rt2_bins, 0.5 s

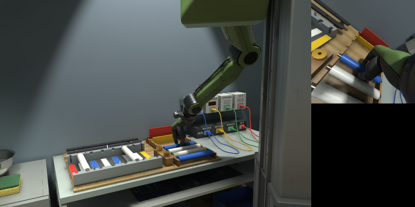R 202 -514 38, -4 5 -100, 59 -80 -7, 13, tips 15 27 124, 15 66 125, 6 44 74, -10 40 66. Base. Camera 66 615 437, 21 -96 -18, -98 -20 -3

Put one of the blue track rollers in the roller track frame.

0 128 128 133 128 128 128 255 129 141 125 130 119 125 128 128 126 128 128 126 128 128 128
